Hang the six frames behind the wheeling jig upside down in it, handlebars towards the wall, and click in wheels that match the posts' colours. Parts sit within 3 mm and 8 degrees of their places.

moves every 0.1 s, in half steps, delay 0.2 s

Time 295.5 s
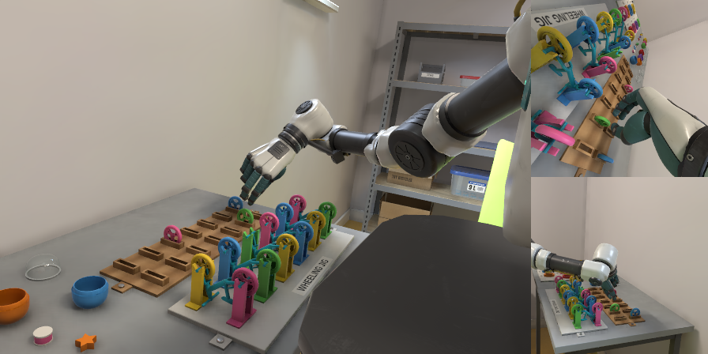C516 R500574465458588521455500411010t516535623i523560624m506561624r490540563l479539557e569525413

Rt499498501m500501500l500500501
R500494498m500501500
Re503508505
Re507518506
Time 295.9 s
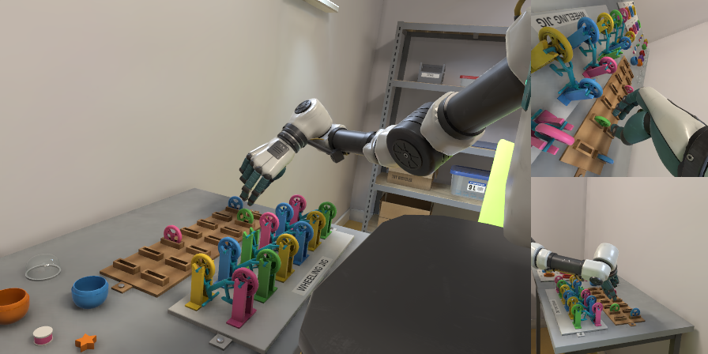C516 R500574465459589521455500411015t515532624i523562625m507563625r490540566l479539559e569525414

R503496497e511530507
Re510530508
Re510530508
R501496496e507526508
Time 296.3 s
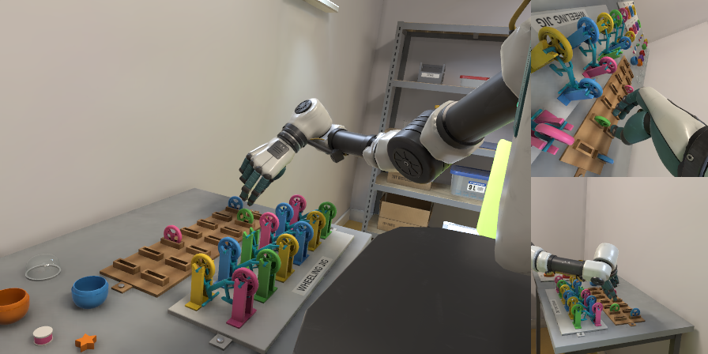C516 R500574465459589521455500411017t515531624i523562626m507563625r490540566l478539560e570528414

Re503518507
hold
hold
hold
